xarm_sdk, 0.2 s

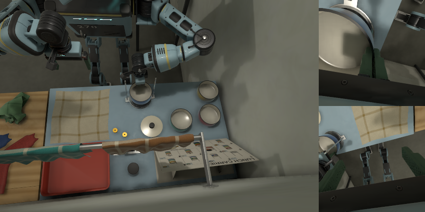R 429 -54 398, 0 0 -100, 0 -100 0, 110. L 340 204 80, 0 0 -100, -99 -13 0, 3. Base. Camera 872 187 1106, -35 11 -93, 6 99 10
right.set_servo_cartesian([429.0, -54.5, 398.1, -179.9, 0.0, 0.0])
right.set_gripper_position(850)
left.set_servo_cartesian([339.9, 204.4, 80.0, 179.8, 0.1, -82.7])
left.set_gripper_position(20)
base.move(0.0, 0.0, 0.0)

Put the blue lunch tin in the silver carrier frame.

right.set_servo_cartesian([429.0, -54.6, 397.9, -179.9, 0.0, 0.0])
left.set_servo_cartesian([340.0, 204.4, 61.0, 180.0, 0.1, -82.7])
left.set_gripper_position(0)
